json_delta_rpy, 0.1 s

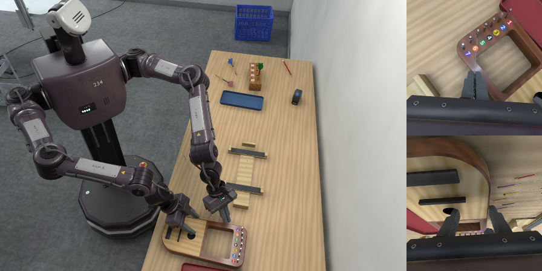R 682 108 837, 42 40 -81, -71 71 -1, 54. L 739 214 847, 49 1 -87, 3 -100 0, 1. Camera 1104 -138 1879, -55 37 -75, 56 83 1

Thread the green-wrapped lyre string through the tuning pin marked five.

{"right": {"grip": 0.40}, "left": {"position": {"x": 1.1, "y": 0.0, "z": -0.8}, "grip": 0.04}}
